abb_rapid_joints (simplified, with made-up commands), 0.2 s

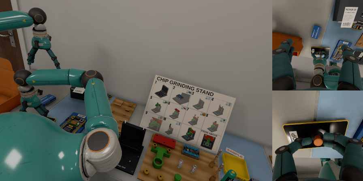R joints 133 9 -83 83 -78 86 11, 353 180 19, -1 -8 -100, 1 -100 8, 27, tips 0 -23 129, 12 21 131, -12 22 130. L joints 148 71 -92 88 -62 101 -42, 526 213 242, 0 0 -100, 0 -100 0, 126, tips 0 75 145, 12 -74 147, -12 -74 147. Torso joints 342. Base. Camera -237 -314 687, 84 4 -54, 14 -98 16
T_ROB_R: MoveAbsJ [133.0,8.7,-83.2,82.9,-78.4,86.1,10.6], v10, fine, tool0;
T_ROB_R: g_MoveTo 27.0;
T_ROB_R: Set_thumb [0.0,-22.5,129.2];
T_ROB_R: Set_index [11.5,21.4,130.6];
T_ROB_R: Set_middle [-11.5,21.7,130.4];
T_ROB_L: MoveAbsJ [148.5,71.3,-92.3,87.8,-62.1,101.0,-41.7], v10, fine, tool0;
T_ROB_L: g_MoveTo 126.1;
T_ROB_L: Set_thumb [0.0,75.1,145.4];
T_ROB_L: Set_index [11.5,-74.0,146.6];
T_ROB_L: Set_middle [-11.5,-74.0,146.6];
Set_torso [342.1];
Set_base [0.0,0.0,0.0];

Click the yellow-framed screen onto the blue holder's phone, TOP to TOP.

T_ROB_R: g_MoveTo 17.1;
T_ROB_R: Set_thumb [0.0,-16.5,129.2];
T_ROB_R: Set_index [11.5,16.4,130.6];
T_ROB_R: Set_middle [-11.5,16.7,130.4];
